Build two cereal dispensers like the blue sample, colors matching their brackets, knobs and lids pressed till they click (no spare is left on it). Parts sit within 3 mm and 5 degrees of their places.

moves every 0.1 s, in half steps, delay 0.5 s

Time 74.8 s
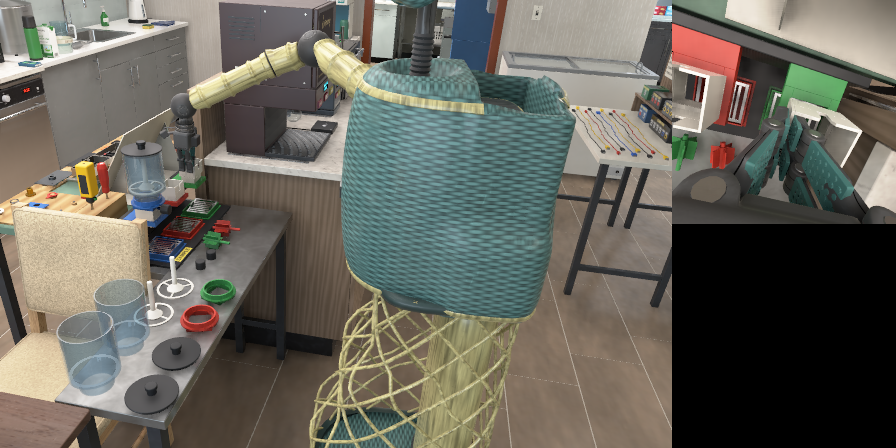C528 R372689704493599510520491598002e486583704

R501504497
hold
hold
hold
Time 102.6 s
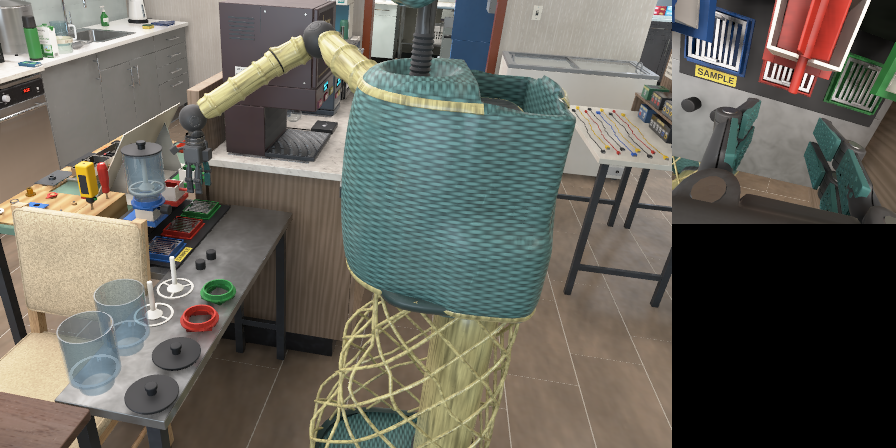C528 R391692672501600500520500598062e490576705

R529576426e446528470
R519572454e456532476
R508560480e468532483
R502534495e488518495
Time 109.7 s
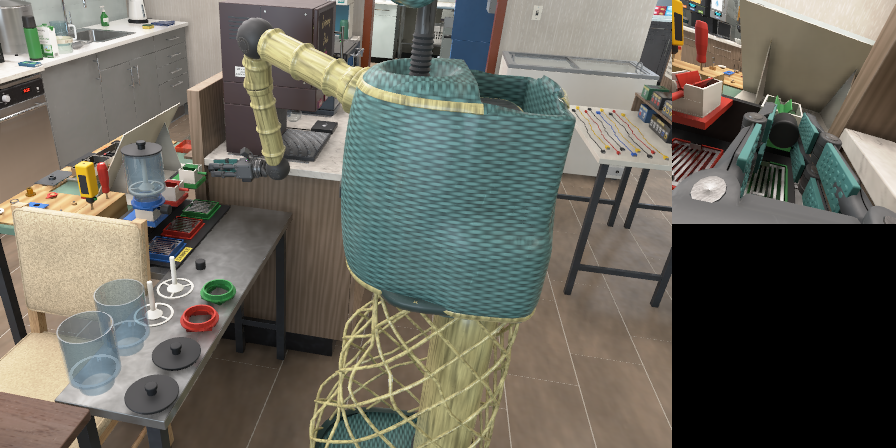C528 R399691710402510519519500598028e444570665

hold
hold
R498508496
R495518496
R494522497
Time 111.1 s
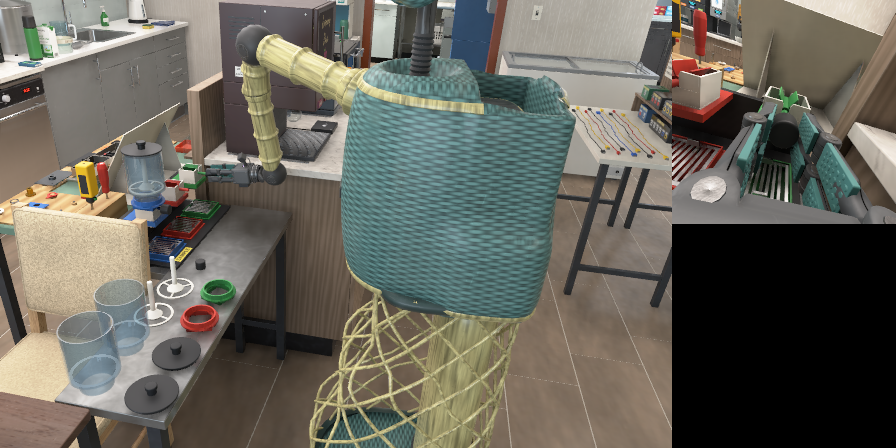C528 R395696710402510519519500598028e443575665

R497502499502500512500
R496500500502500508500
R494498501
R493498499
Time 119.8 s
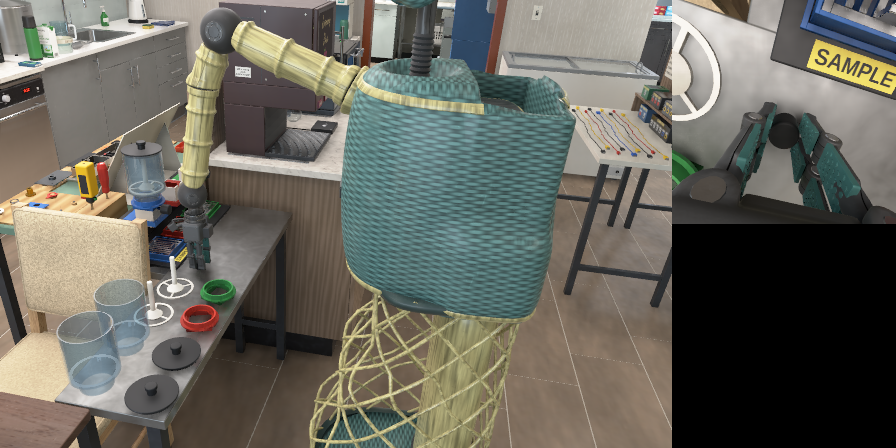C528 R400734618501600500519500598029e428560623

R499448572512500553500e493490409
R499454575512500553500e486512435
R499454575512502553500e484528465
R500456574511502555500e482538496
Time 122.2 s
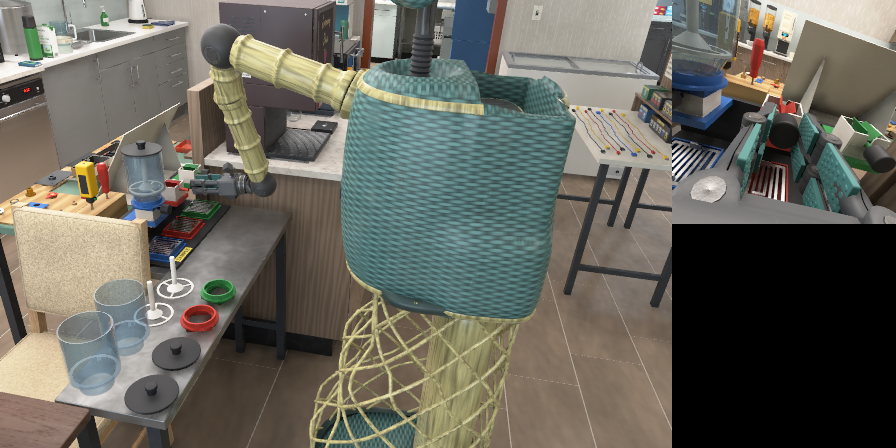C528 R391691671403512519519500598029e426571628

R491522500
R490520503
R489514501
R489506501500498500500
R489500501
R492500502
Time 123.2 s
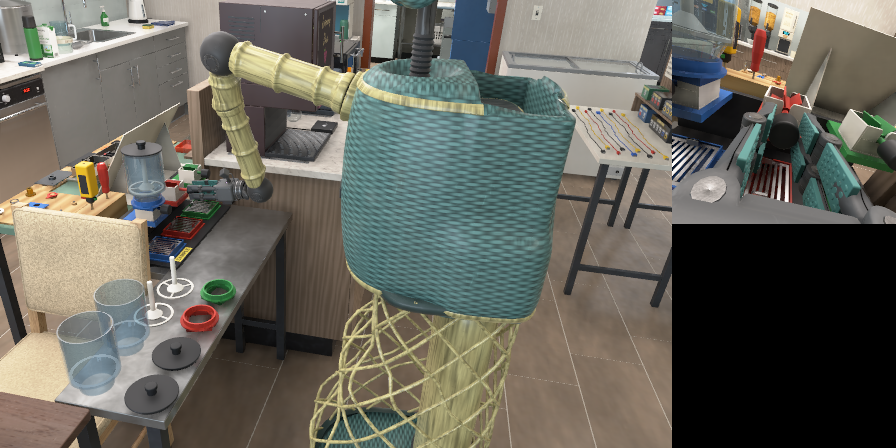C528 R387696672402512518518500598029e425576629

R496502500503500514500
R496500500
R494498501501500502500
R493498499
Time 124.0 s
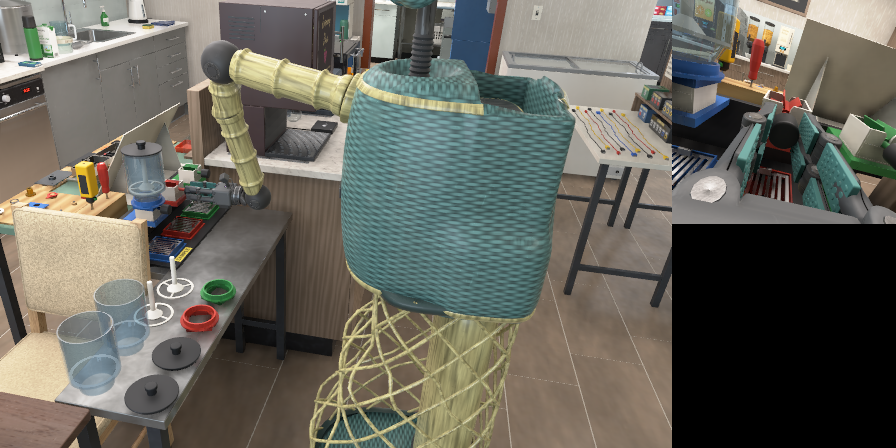C528 R385698672402501518518500598029e425582632

hold
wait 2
R501498502
hold
hold
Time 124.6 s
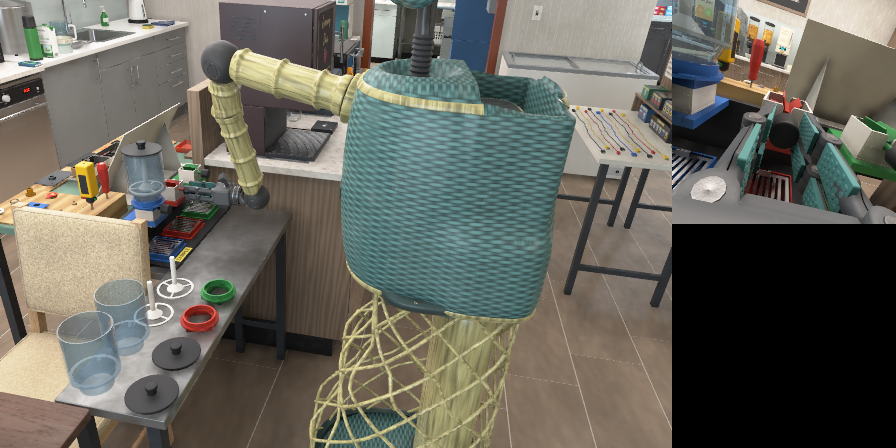C528 R384697672402501518518500598029e425582632

hold
R493500499
R485500501
R486500503
R488500502
R488500502
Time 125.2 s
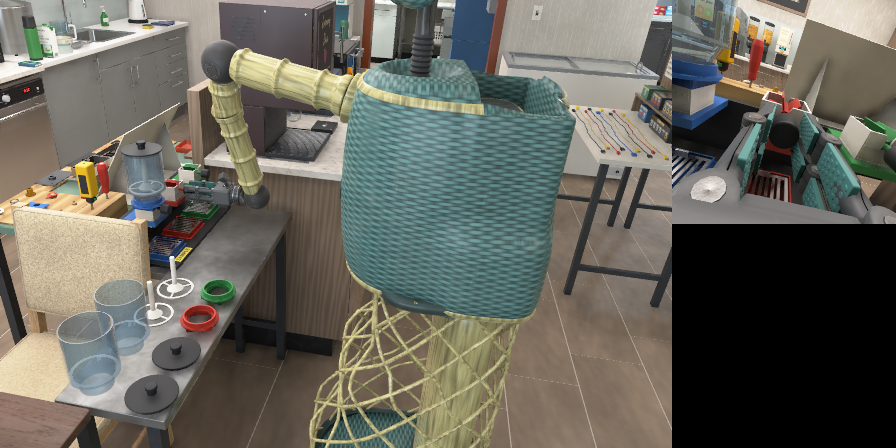C528 R384697673402501518518500598029e425582632

R486502503
R486502503
hold
hold
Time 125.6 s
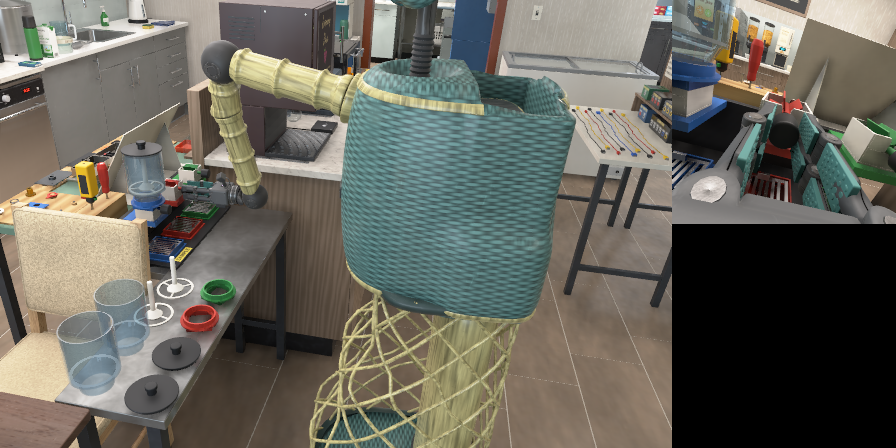C528 R383697673402501518518500598029e425582632

R492502502
R500502500
R504502498
R505502497
hold
R504498500500500500513
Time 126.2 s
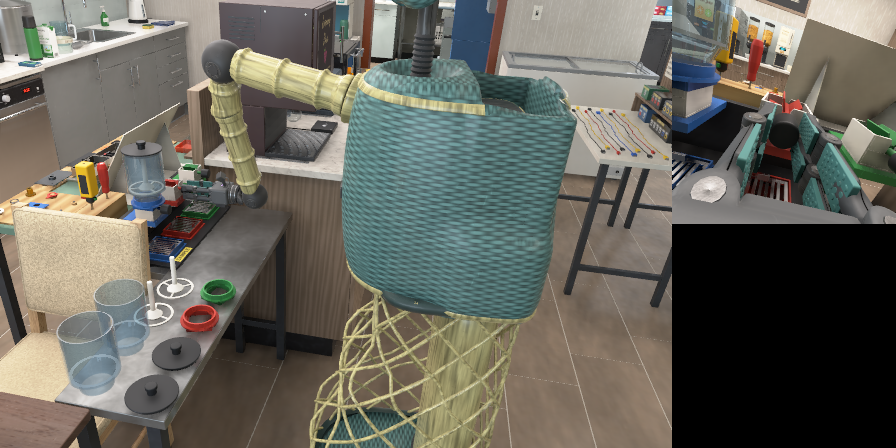C528 R382697673402501518518500598029e425582632

hold
hold
hold
hold
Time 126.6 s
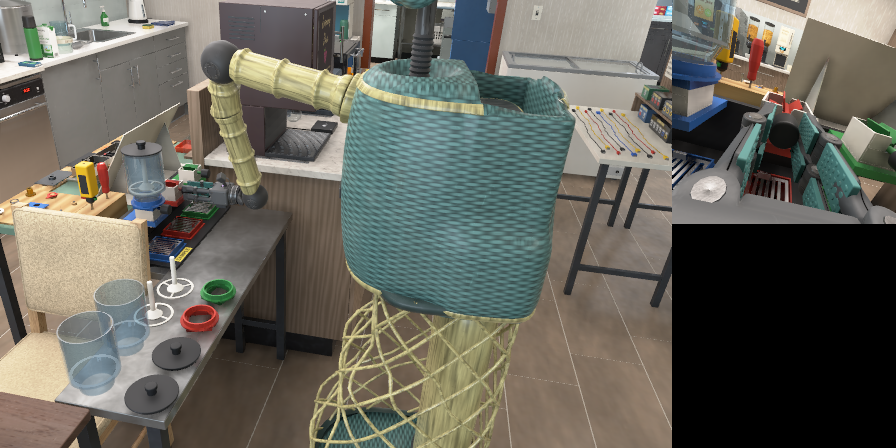C528 R383697673402501518518500598029e425582632

R498500496
hold
hold
hold
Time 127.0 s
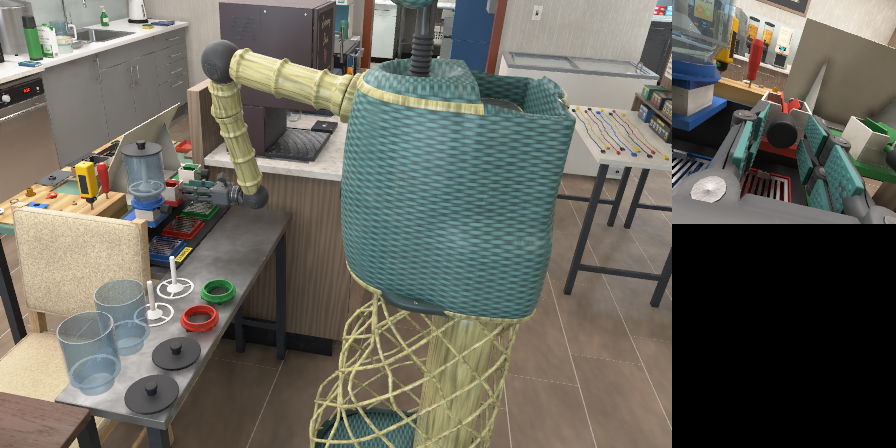C528 R383697673402501518518500598042e425582632

R521498496
R543498491
R569492482
R587486473e499504498
R598472463
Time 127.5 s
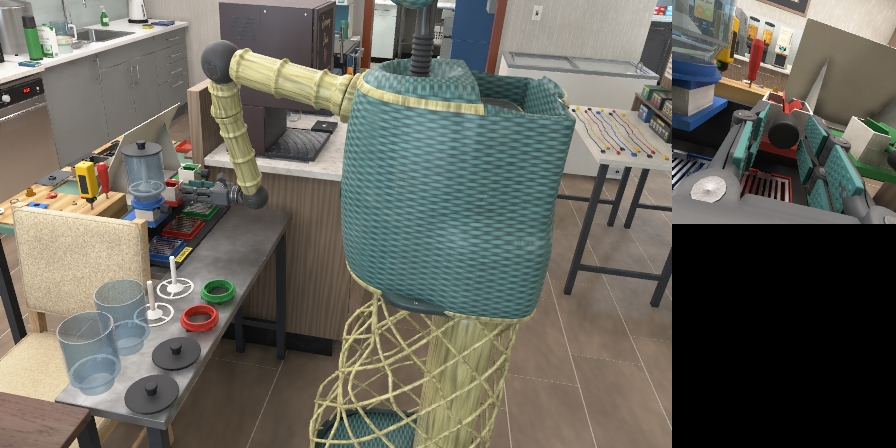C528 R383697673402501518518500598042e425582632

R598464454
R576466460
R551476473
R537484481
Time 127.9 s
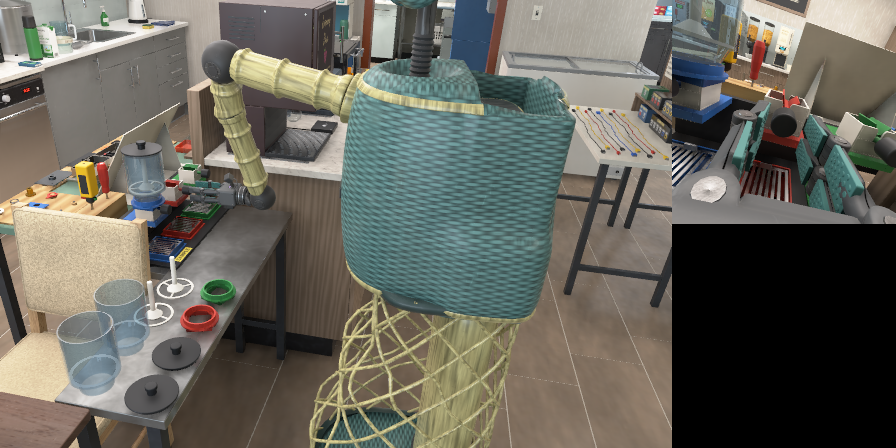C528 R392697671402502519519500598042e425582633

R537486481e525488557
R537484481e552470613
R546478480e570466635
R554474474e582476636
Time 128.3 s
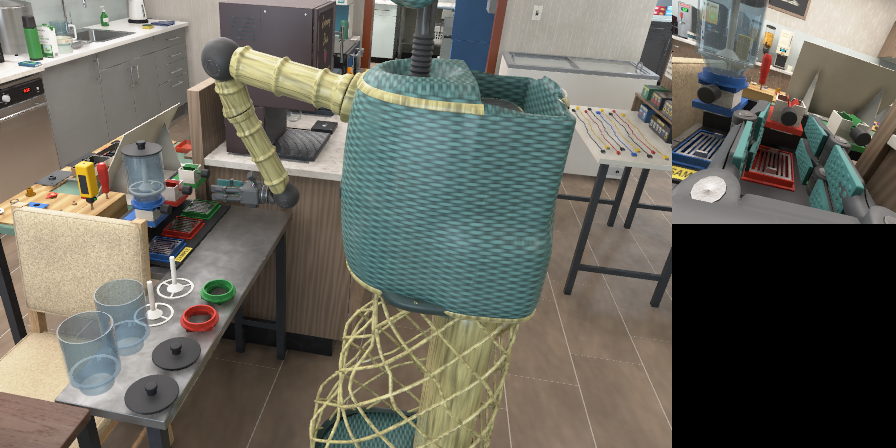C528 R411691663402502519519500598042e425580632

R558472468e587486628
R561470466e590492620
R571466463499496503500e598504618
R573466462e597512608
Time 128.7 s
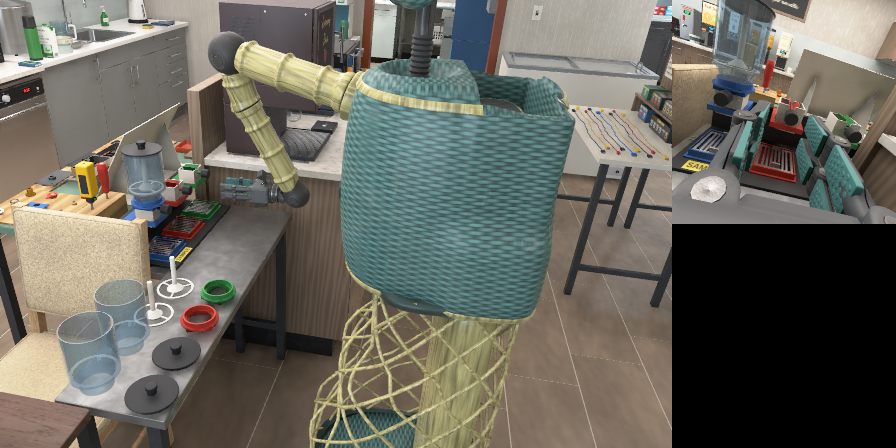C528 R420688658402502519519500598042e430576643

R559472470e577514579
R538482478e550512548
R519490488e525508523
hold
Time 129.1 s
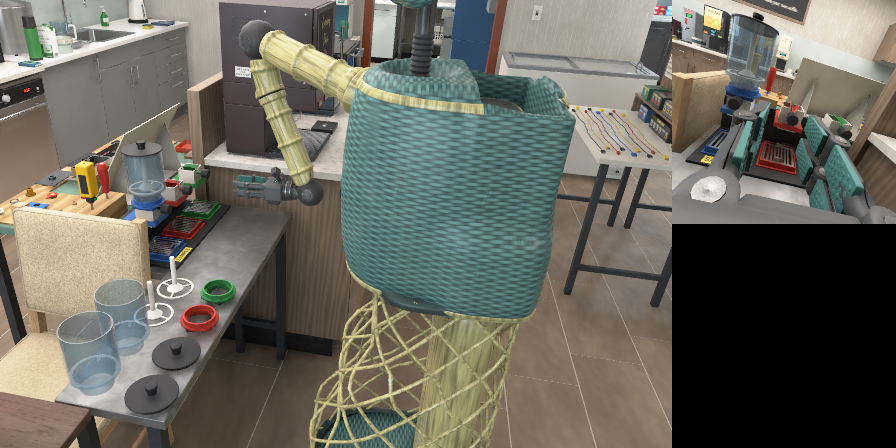C528 R432682652402502520520500598042e448572670

hold
R500500500500500500500
R499500498
hold
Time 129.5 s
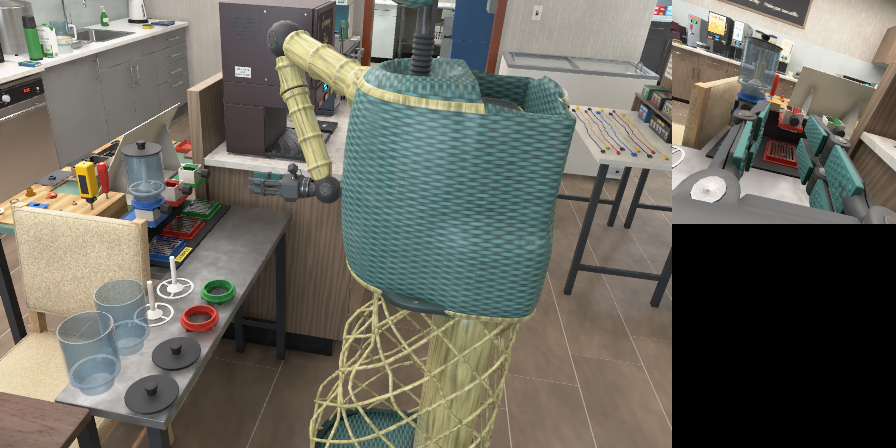C528 R445677646402501519519500598042e464575688

R495502496497498499500
R487508484489492497500e522494516
R478512471483486493500e543490530
R476514467481484490500e548486531
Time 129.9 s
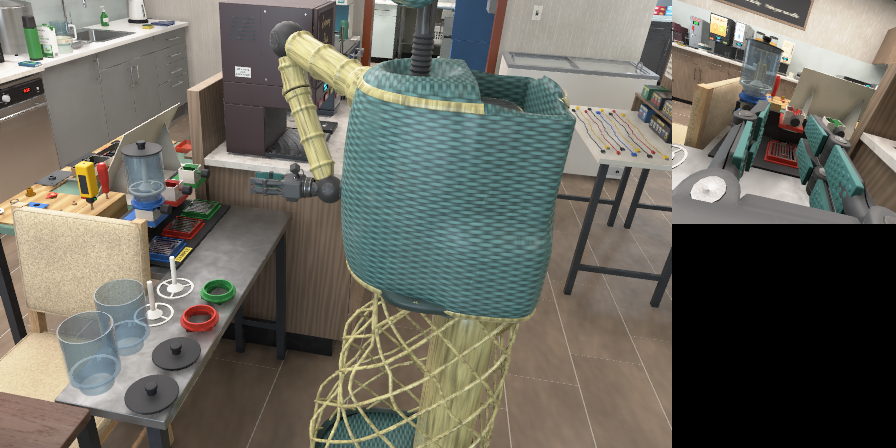C528 R445676646402501519519500598042e466575689

R478514466481482490500e540486524
R479512464481482490500e521482510
R481512463480482488500
R482512462480482488500
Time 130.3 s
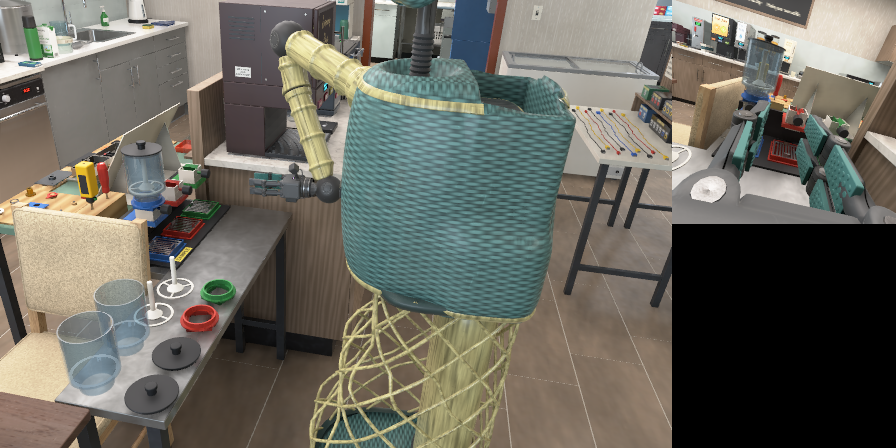C528 R444677645401503516516503599042e467574690

R484510461482482487500
R485510463481482485500
R485508463483482484500
R489508461484482486500
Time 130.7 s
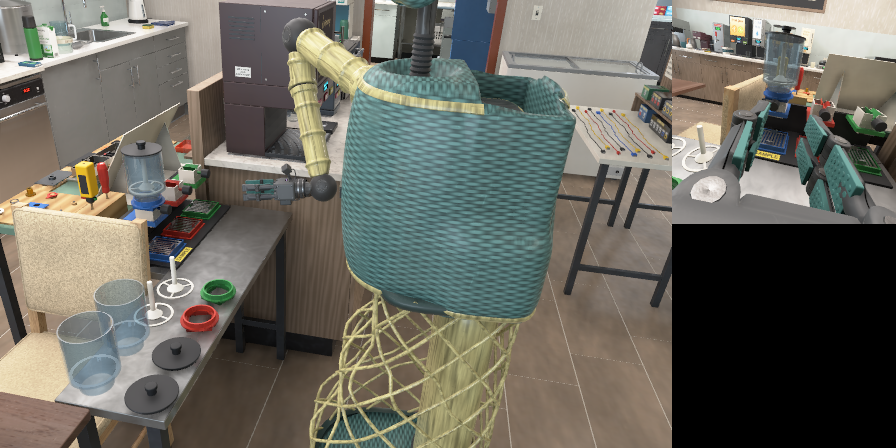C528 R439680638401511504505516598042e475572695

R490508460485482485500
R492506463485482485500
R494506463486482482500
R497506463486482482500
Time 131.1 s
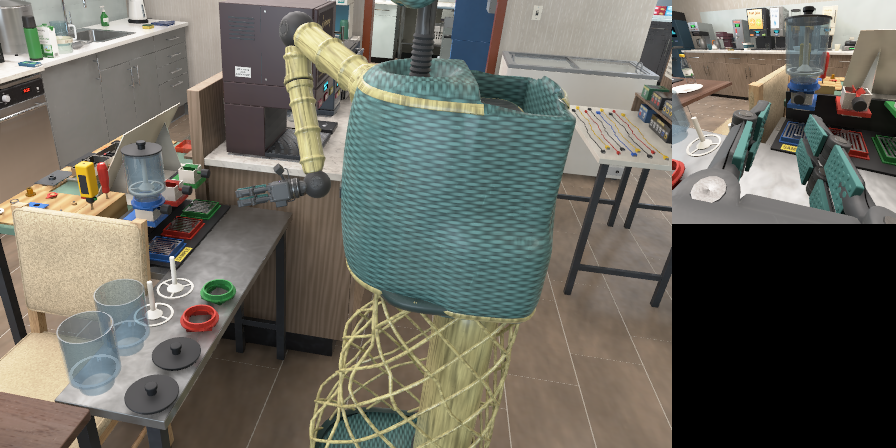C528 R435683630402519489495531595042e472567692

R498504465488482481500
R500506466490482480500
R503506467492482480500
R507504469492482480500
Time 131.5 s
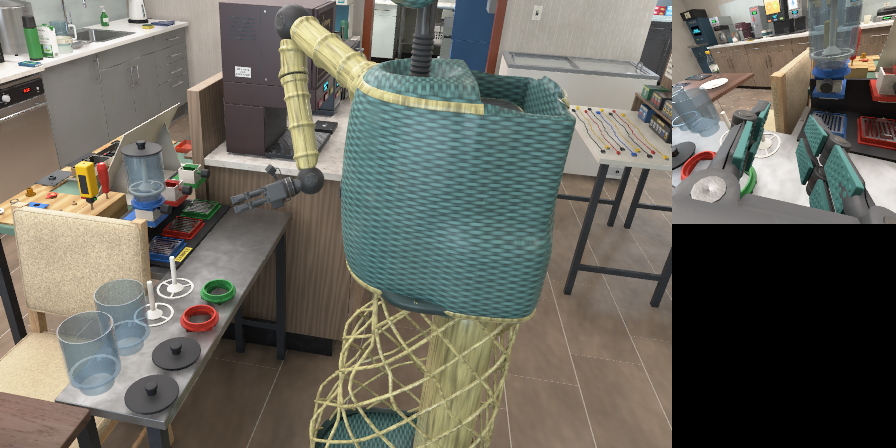C528 R433684623407526476488541591042e470561687

R507504474494484480500
hold
hold
hold
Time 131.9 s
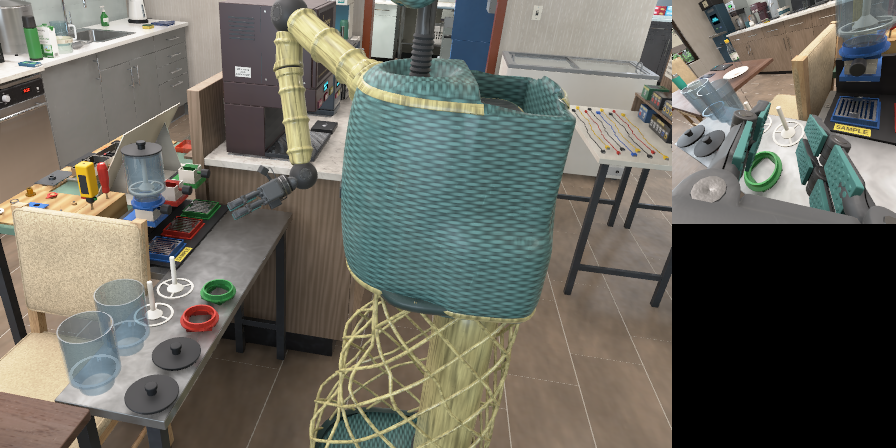C528 R432686614416536459482552583042e467555682

hold
R501500497500498500500
R501500497499498498500
R501502497500498496500e505494502
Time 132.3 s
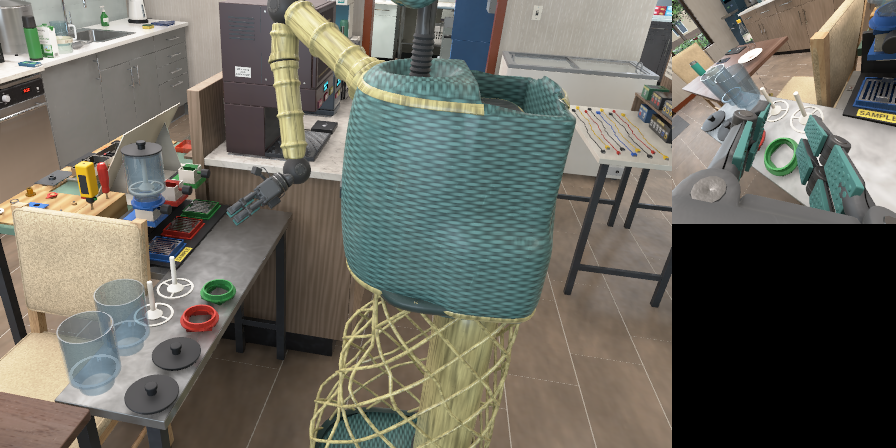C528 R433687609426544450481558579042e465549677

R503504496501496493500e509490504
R504504495502494487500e515484503
R504506495503494485500e514480502
R505508497504492482500e516478501
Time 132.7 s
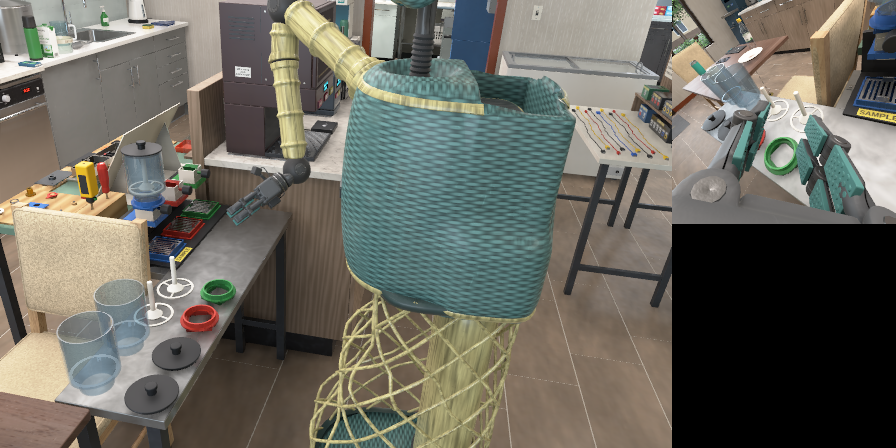C528 R433687609426544449480558579042e465549677

R506508499503492480500e521476501
R508506503507492478500e525472500
R512508505509492475500e525470500
R514506509511492474500e528468501
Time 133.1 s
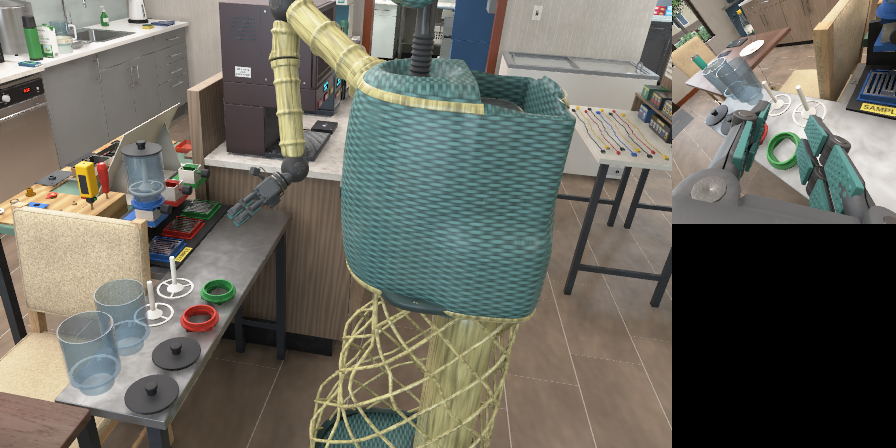C528 R433688609430548447481559579042e467547678

R515506515513492473500e530468502
R514504522515494472500e532468501
R515500528517494471500e534468500
R515498533519496472500e537468501
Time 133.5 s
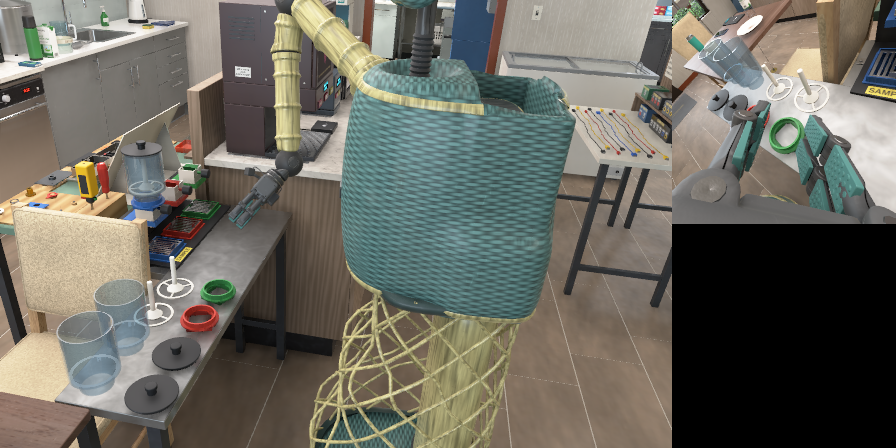C528 R435690609440559446485559580042e471542678

R516494539522498473500e537470501
R518492543524500472500
R516488548525502474500
R513484552526504475500e534474500
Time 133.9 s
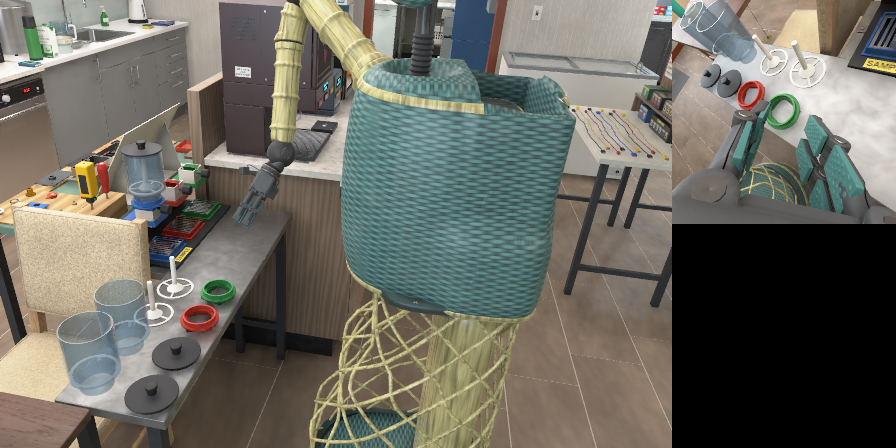C528 R438691612456574449493554584042e478536679

R514480553525506478500e535476502
R512478554526506480500e530478498
R511478551525506483500e525480496
R509476547524506485500e523482497
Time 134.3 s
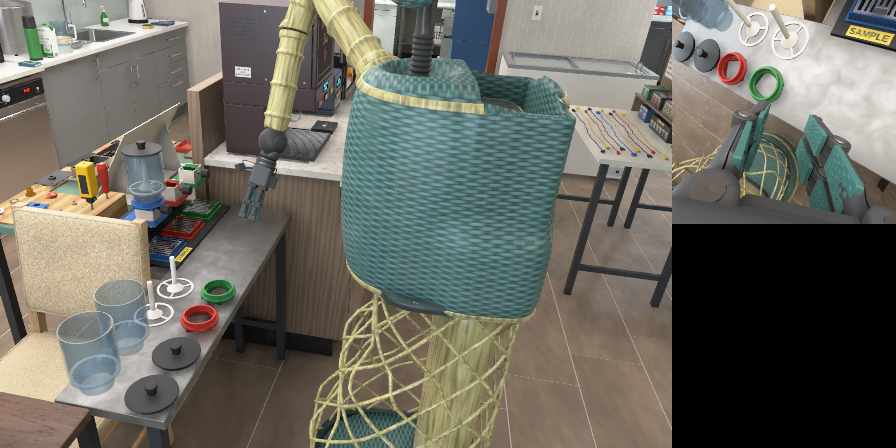C528 R441690620473588460501541591042e486529680

R509476543520506487500e521484496
R509478538519506488500e519486497
R507480530516504492500e514490497
R503484523512504494500e510490497
